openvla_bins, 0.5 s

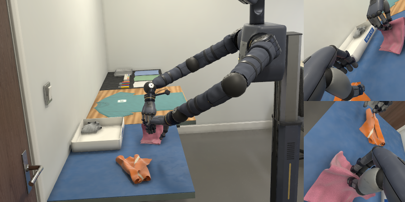R 5 139 2050, 6 97 26, -9 26 -96, 0, tips 15 38 124, 20 52 125, 4 52 126, -13 47 122, -28 49 109. L 27 161 1787, -22 82 53, 65 52 -55, 39, tips 15 -20 125, 21 -74 125, 4 -73 125, -12 -73 121, -27 -75 109. Base. Camera 748, -6 -96 -26

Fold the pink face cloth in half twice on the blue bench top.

149 81 143 135 193 146 0 128 128 128 128 128 128 128 128 128 128 128 128 128 128 128 154 110 166 147 146 149 103 128 128 128 128 128 128 128 128 128 128 128 128 128 128 128 128 128 128
